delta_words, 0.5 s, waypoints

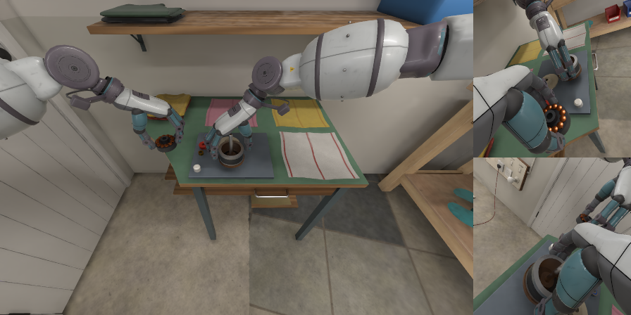R -19 413 408, -2 100 -1, -97 -2 -25, 96, tips 21 -1 153, 34 116 155, 9 116 155. L -227 363 401, 3 100 -8, -89 -1 -46, 56, tips 21 -18 153, 34 -95 155, 9 -95 155. Base. Head 0 48. Camera 1238, 0 74 67, 100 0 0

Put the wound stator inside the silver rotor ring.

R up 51 open 1t500500500i500500500m500501500 L up 2 close 15t501489499i500505500m500505499 B500500500 E499500
